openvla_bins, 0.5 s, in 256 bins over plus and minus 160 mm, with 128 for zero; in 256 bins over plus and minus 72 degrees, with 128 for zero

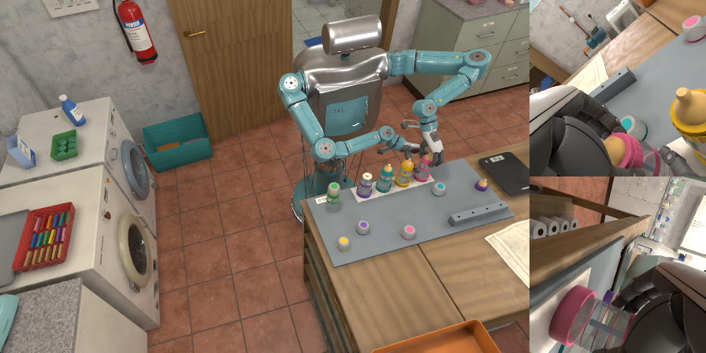R 684 -38 1424, 40 90 -18, 91 -36 21, 45, tips 15 16 124, 21 77 126, 4 76 126. L 677 -69 1376, 9 63 77, -45 -66 60, 38, tips 17 -20 124, 21 -72 125, 4 -74 125. Base. Camera 2063, -9 -64 -76

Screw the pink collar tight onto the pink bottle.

128 128 128 128 128 128 81 129 128 129 128 128 128 128 128 128 128 127 130 136 182 193 64 128 128 128 128 128 128 128 128 128 128 128 128
